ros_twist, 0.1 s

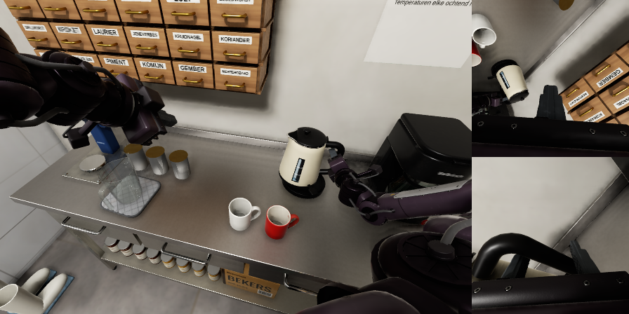R 429 -676 166, 73 -66 -19, -55 -40 -73, 61. L 530 -122 452, 46 -61 -64, 84 6 54, 0. Camera 129 -50 689, 64 -38 -67, -51 -86 0

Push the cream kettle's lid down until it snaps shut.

right_twist: {linear: {x: -0.037, y: -0.072, z: -0.071}, angular: {x: 0.01, y: 0.01, z: -0.11}}
right_gripper: {position: 0.057}
left_twist: {linear: {x: -0.001, y: -0.002, z: 0.000}, angular: {x: 0.00, y: 0.00, z: -0.01}}
left_gripper: {position: 0.000}
